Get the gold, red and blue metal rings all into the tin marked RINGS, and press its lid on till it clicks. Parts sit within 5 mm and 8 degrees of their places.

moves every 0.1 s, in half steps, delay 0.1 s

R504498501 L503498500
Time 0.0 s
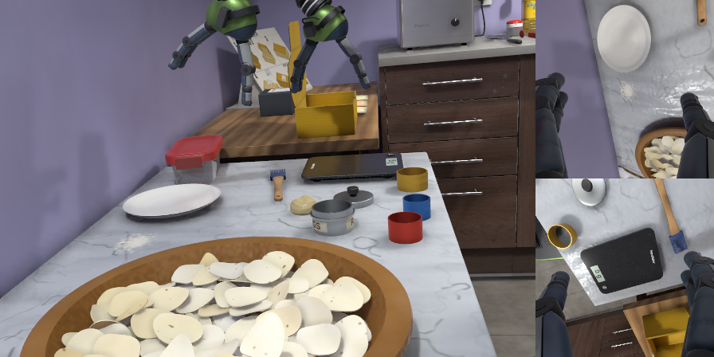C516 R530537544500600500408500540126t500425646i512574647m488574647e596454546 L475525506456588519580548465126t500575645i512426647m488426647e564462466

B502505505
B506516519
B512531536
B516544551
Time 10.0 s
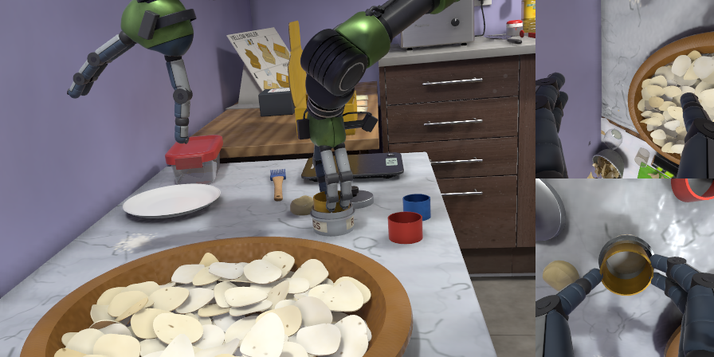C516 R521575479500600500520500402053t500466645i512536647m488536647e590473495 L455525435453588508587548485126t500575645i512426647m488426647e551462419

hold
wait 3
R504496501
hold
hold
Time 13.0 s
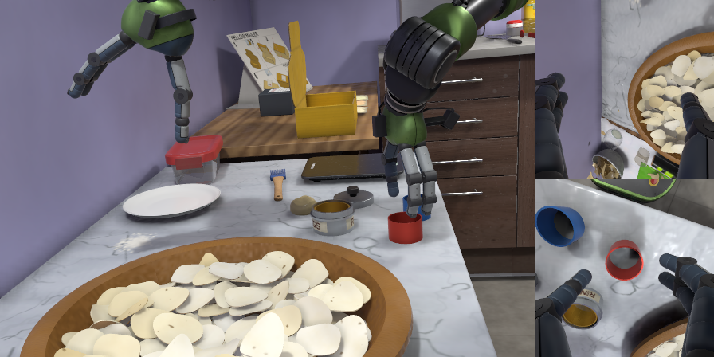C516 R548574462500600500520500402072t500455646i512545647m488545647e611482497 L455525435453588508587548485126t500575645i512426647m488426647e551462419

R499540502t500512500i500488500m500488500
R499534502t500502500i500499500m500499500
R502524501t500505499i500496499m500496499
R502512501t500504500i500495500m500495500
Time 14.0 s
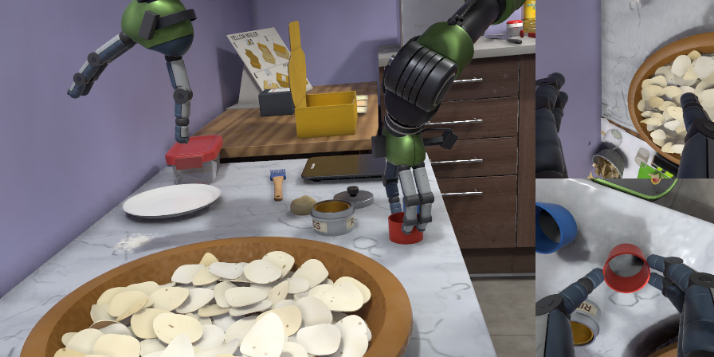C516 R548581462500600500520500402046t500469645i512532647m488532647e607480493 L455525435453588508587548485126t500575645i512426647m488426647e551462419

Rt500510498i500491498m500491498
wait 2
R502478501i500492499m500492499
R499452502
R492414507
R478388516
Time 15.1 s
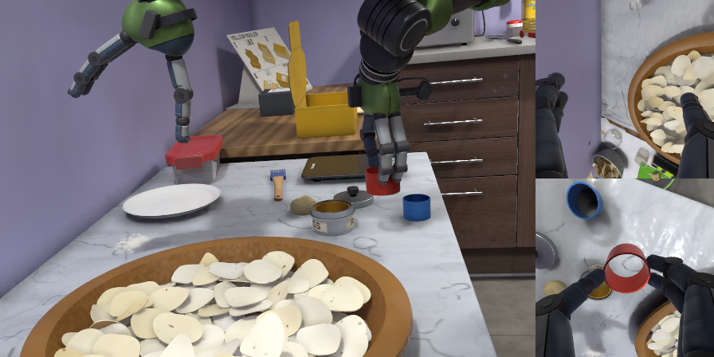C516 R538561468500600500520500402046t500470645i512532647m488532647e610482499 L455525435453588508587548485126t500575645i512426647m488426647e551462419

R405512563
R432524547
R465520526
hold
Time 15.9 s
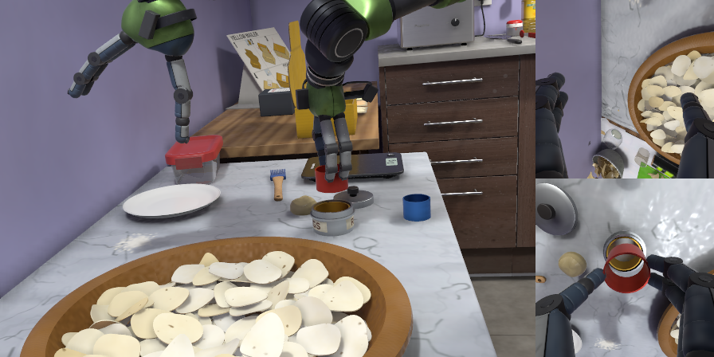C516 R522563478500600500520500402046t500469645i512532647m488532647e598478498 L455525435453588508587548485126t500575645i512426647m488426647e551462419

hold
R500514503
R498528506
R498542506
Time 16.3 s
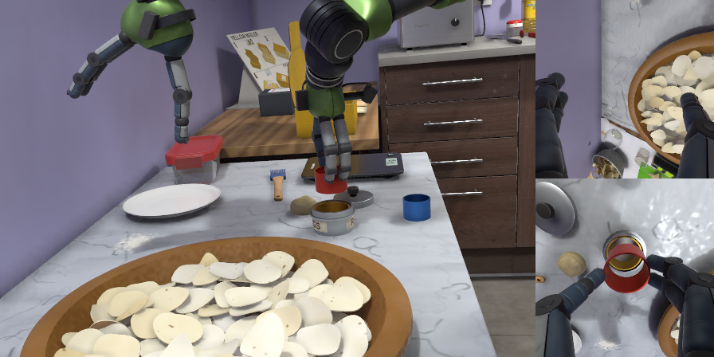C516 R521564478500600500520500402046t500470645i512532647m488532647e598478498 L455525435453588508587548485126t500575645i512426647m488426647e551462419

R499544504
R500540503
R502534501
R502530501
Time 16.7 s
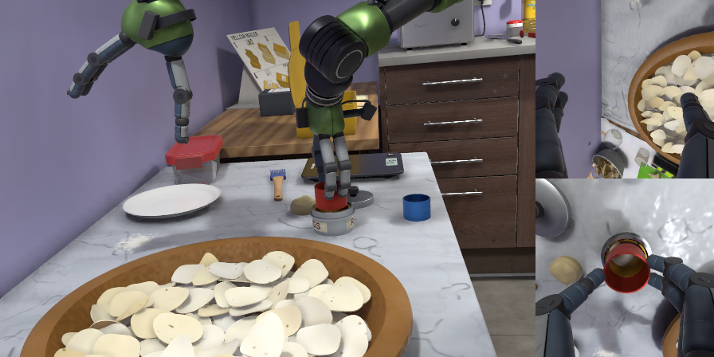C516 R521571479500600500520500402046t500469645i512532647m488532647e594476496 L455525435453588508587548485126t500575645i512426647m488426647e551462419

R502526501
R504518501
hold
R504502501
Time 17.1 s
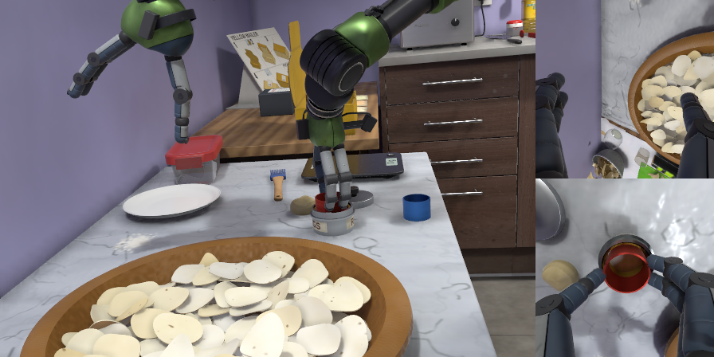C516 R521575479500600500520500402046t500469645i512532647m488532647e590473495 L455525435453588508587548485126t500575645i512426647m488426647e551462419

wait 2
Rt500505499i500496499m500496499
R502492501t500501500i500499500m500499500
R502476501t500498500i500502500m500502500
R508456503500498500500t500497500i500503500m500503500
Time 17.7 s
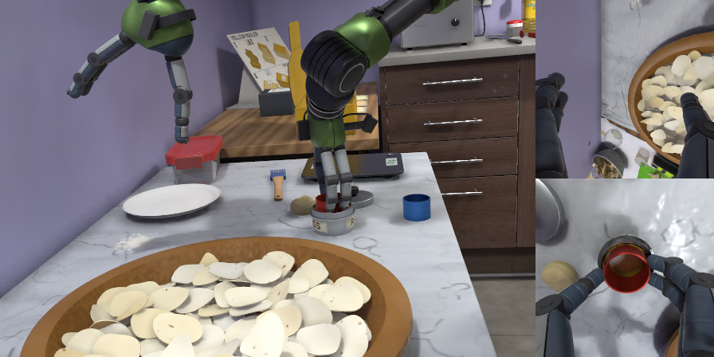C516 R521575479500600500520500402047t500469645i512533647m488533647e590473494 L455525435453588508587548485126t500575645i512426647m488426647e551462419

R534438505500492500500t500496500i500504500m500504500
R571430509500486500500t500492500i500507500m500507500
R618446514500476500500t500488500i500510500m500510500
R652474517500468500500i500508500m500508500
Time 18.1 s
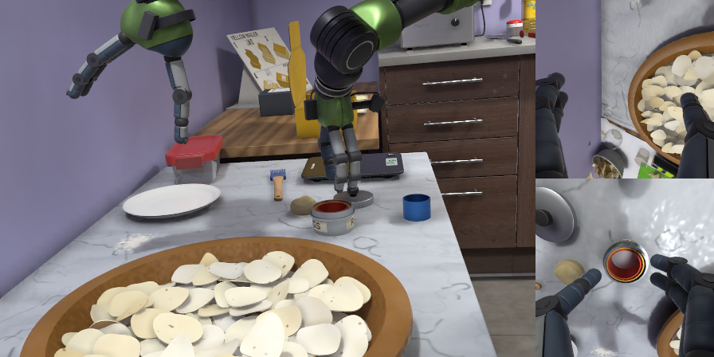C516 R526566479500600500524500403059t500462645i512538647m488538647e600479499 L455525435453588508587548485126t500575645i512426647m488426647e551462419

R661508519500466500500
R651534519500470500500
R615548514500478500500
R577550511
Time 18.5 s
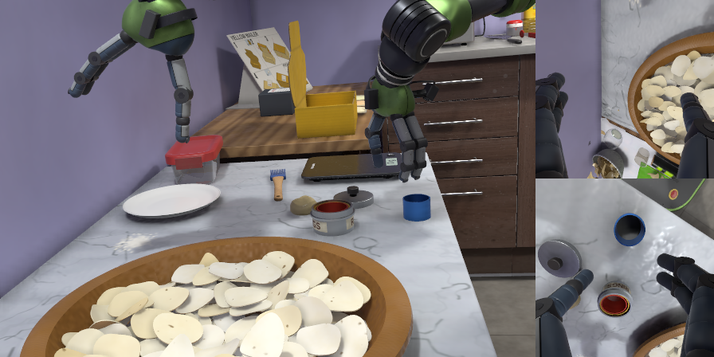C516 R551567482499600500541501409073t500455645i512544647m488545647e625486511 L455525435453588508587548485126t500575645i512426647m488426647e551462419

R540536503498494499500
R519520502
hold
hold
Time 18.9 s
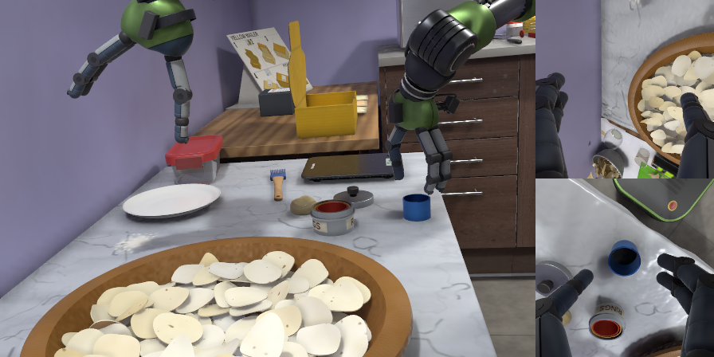C516 R558573483500600500544500410073t500455645i512545647m488545647e631487515 L455525435453588508587548485126t500575645i512426647m488426647e551462419

hold
hold
R502512501t500508501i500493500m500493500
R499526502t500512501i500488500m500488500
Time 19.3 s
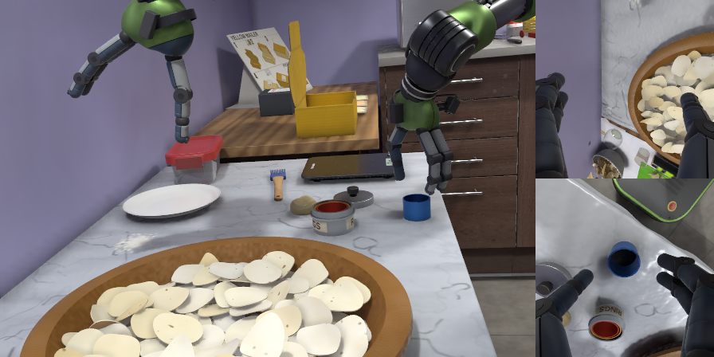C516 R558573483500600500544500410073t500455645i512544647m488545647e631487515 L455525435453588508587548485126t500575645i512426647m488426647e551462419

R499538502t500512500i500488500m500488500
R499540502t500512500i500488500m500488500
R500534503t500502500i500499500m500499500
R502524501t500505499i500496499m500496499
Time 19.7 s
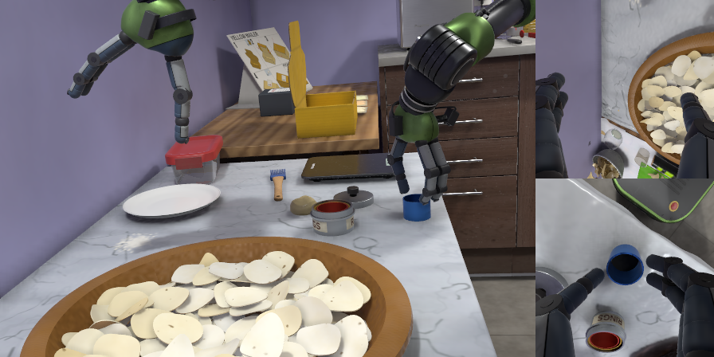C516 R558579483500600500544500410045t500469646i512531647m488531647e629487514 L455525435453588508587548485126t500575645i512426647m488426647e551462419

Rt500505500i500495500m500495500
Rt500505500i500495500m500495500
Rt500499500i500499500m500501500
Rt500504499i500498499m500498499
R502502501t500508498i500495499m500495499
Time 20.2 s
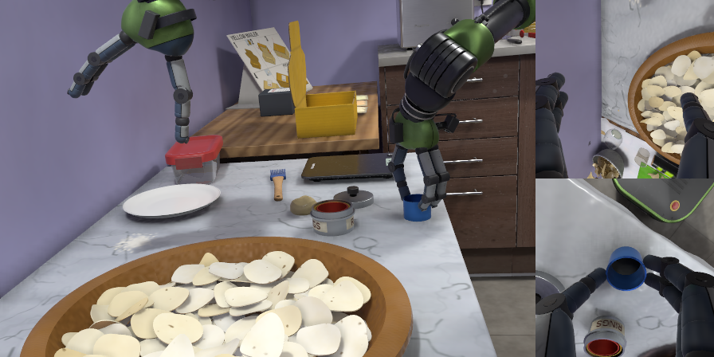C516 R558581483500600500544500410041t500471646i512529647m488530647e628487513 L455525435453588508587548485126t500575645i512426647m488426647e551462419

Rt500511497i500493498m500492498
hold
Ri500492498m500492498
hold
hold
Rm500492499
hold
R500500500
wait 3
R501484498
R500464500
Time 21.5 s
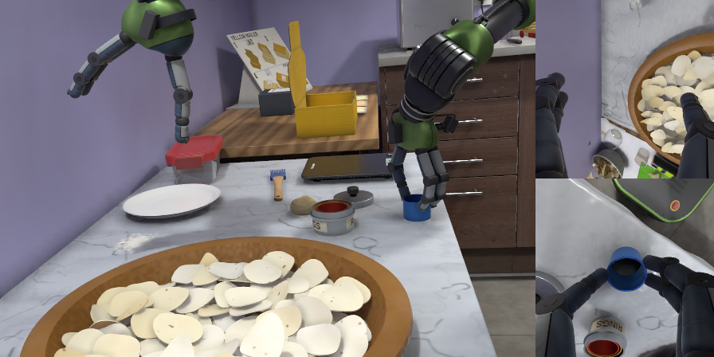C516 R557581483500600500544500410038t500473645i512528646m488529646e628486513 L455525435453588508587548485126t500575645i512426647m488426647e551462419

R496430499
R484406498500504500500
R453394492500510500500
R420398490500518500500
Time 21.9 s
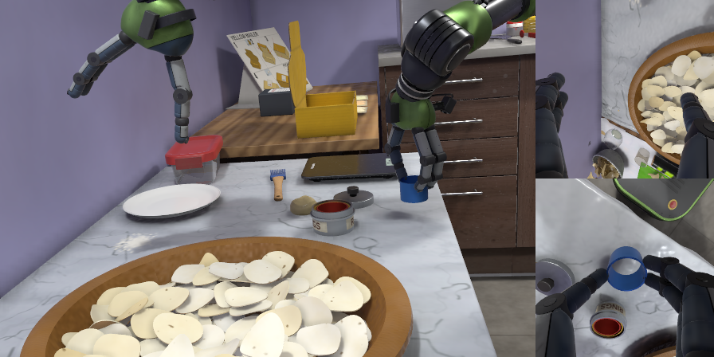C516 R556570483500600500543500410038t500473645i512528646m488529647e630487515 L455525435453588508587548485126t500575645i512426647m488426647e551462419

R385426483500526500500
R363458482500530500500
R362490481503530500500
R375506483502526501500
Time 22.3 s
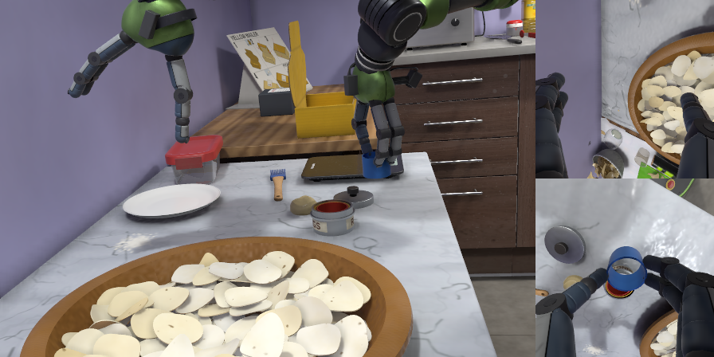C516 R538559480500600499530499405038t500473645i512528646m488529647e619485508 L455525435453588508587548485126t500575645i512426647m488426647e551462419

R407516487502520501500
R439520491
R470516497
hold
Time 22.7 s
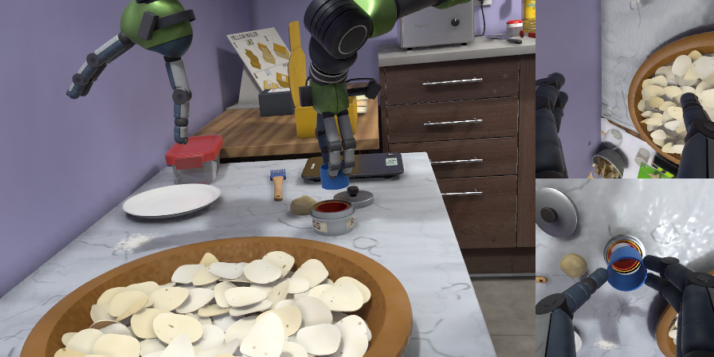C516 R522562478500600500520500402038t500473645i512528646m488529647e600479499 L455525435453588508587548485126t500575645i512426647m488426647e551462419

hold
hold
hold
R499514504
R500530507
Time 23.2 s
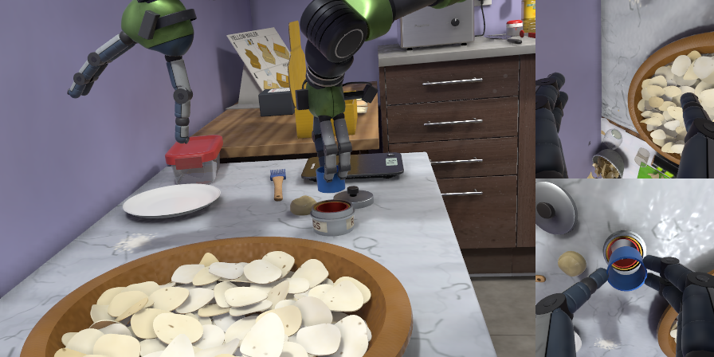C516 R521563478500600500520500402038t500473645i512528646m488529647e598478498 L455525435453588508587548485126t500575645i512426647m488426647e551462419

R500542507
R501544506
R502540504
R503534502
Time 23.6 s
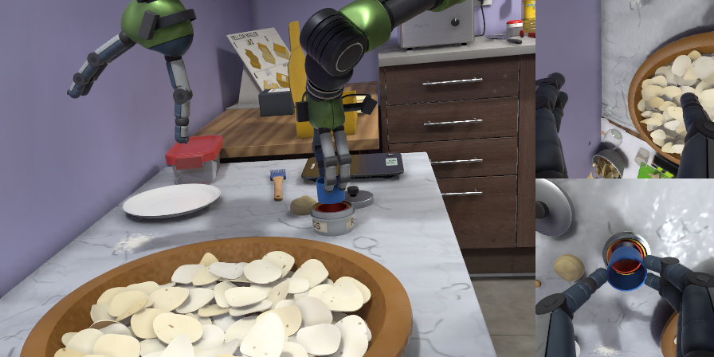C516 R521569479500600500520500402038t500473645i512528646m488529647e595476497 L455525435453588508587548485126t500575645i512426647m488426647e551462419

R503530502
R502526501
R502518501
hold
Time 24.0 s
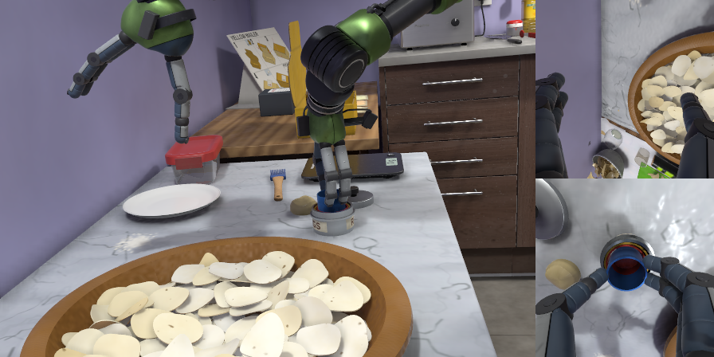C516 R521574479500600500520500402038t500473645i512528646m488529647e591474495 L455525435453588508587548485126t500575645i512426647m488426647e551462419

hold
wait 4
R504498501
hold
hold
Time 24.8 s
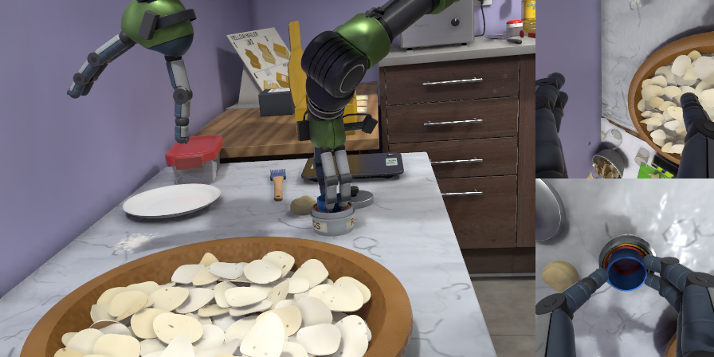C516 R521576479500600500520500402038t500473645i512528646m488529647e590473495 L455525435453588508587548485126t500575645i512426647m488426647e551462419

R503498502
hold
hold
R502496501t500505499i500496500m500496499
R502490501t500501500i500499500m500499500
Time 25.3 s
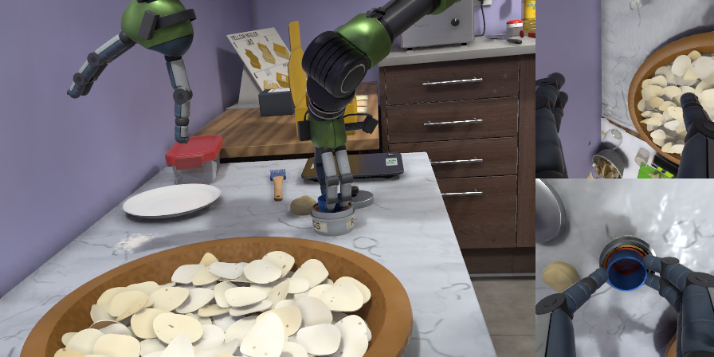C516 R521576479500600500520500402038t500473645i512528646m488529647e590474495 L455525435453588508587548485126t500575645i512426647m488426647e551462419

R502476501t500498500i500501500m500502500
R505458506t500497500i500503500m500503500
R516438529t500496500i500504500m500504500
R530430560t500494500i500506500m500505500
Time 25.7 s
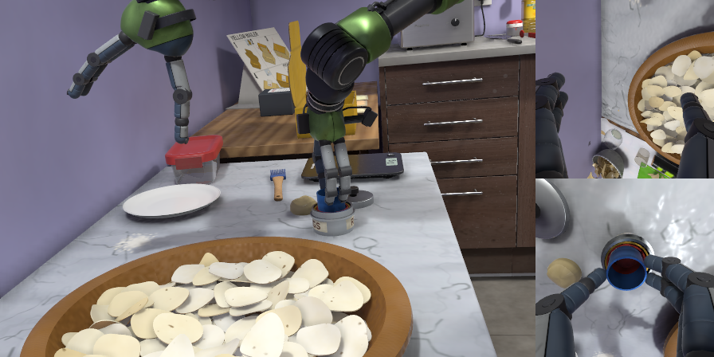C516 R521572480499600500520500402044t500470645i512531647m488531647e593475496 L455525435453588508587548485126t500575645i512426647m488426647e551462419

R547448601i500503500m500503500
R560480630t500496500i500502500
R562520637
R556546622
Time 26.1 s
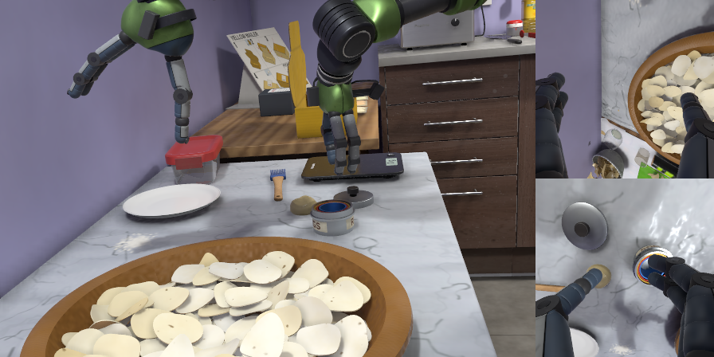C516 R528564495499600500520500402052t500465645i512534647m488534647e607482506 L455525435453588508587548485126t500575645i512426647m488426647e551462419

R541558589
R526554555
R515538526
R507518510
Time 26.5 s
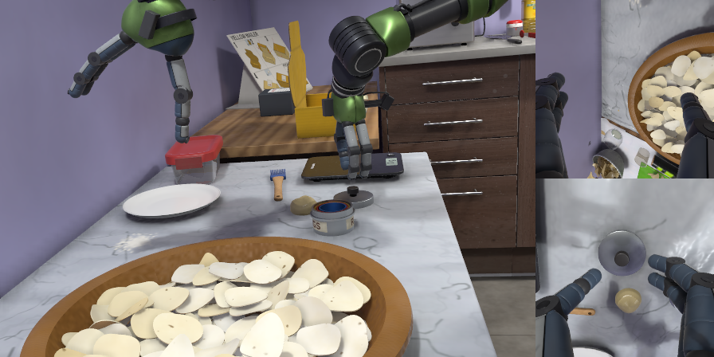C516 R534573509500600500520500402053t500464645i512534647m488534647e616485512 L455525436453588508587548485126t500575645i512426647m488426647e551462419

hold
hold
hold
R502512501t500508500i500492500m500491500
R499524502t500512500i500488500m500488500
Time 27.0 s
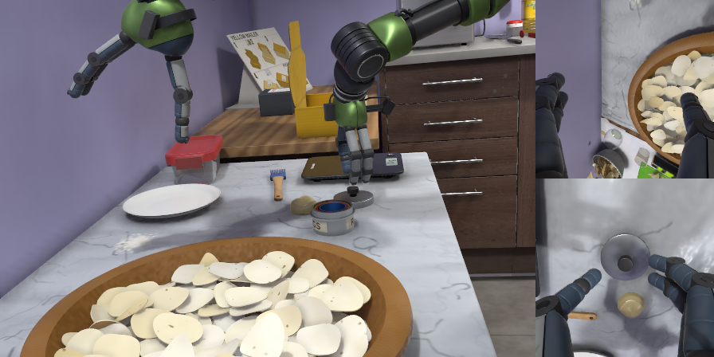C516 R534575510500600500520500402053t500464645i512534647m488534647e616485512 L455525435453588508587548485126t500575645i512426647m488426647e551462419

R498536503t500512500i500488500m500488500
R497540500t500512500i500488500m500488500
R499534502t500512500i500488500m500488500
R500524500t500501500i500499500m500498500
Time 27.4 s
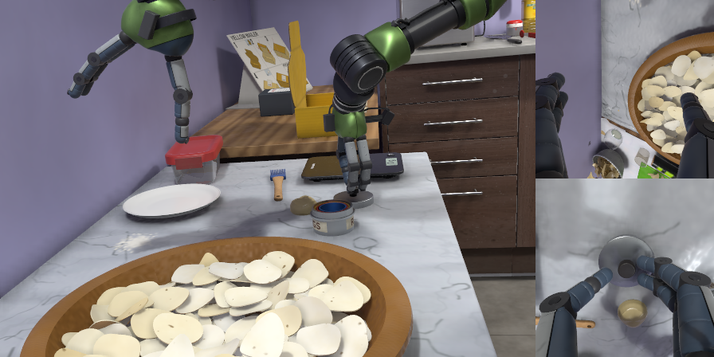C516 R534580510500600500520500402024t500479645i512520647m488520647e613484511 L455525435453588508587548485126t500575645i512426647m488426647e551462419

Rt500506498i500495498m500495498
Rt500502500i500498500m500499500
R503500500t500506499i500495499m500495499
Rt500509497i500493498m500492498
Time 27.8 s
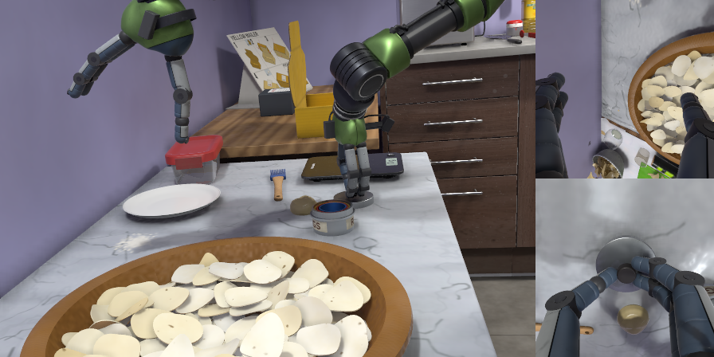C516 R534583510500600500520500402014t500484645i512516646m488515647e611484511 L455525435453588508587548485126t500575645i512426647m488426647e551462419

Rt500512495i500490497m500489496
Ri500491497
Ri500491497
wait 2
R502476501
R501450498
R494410491
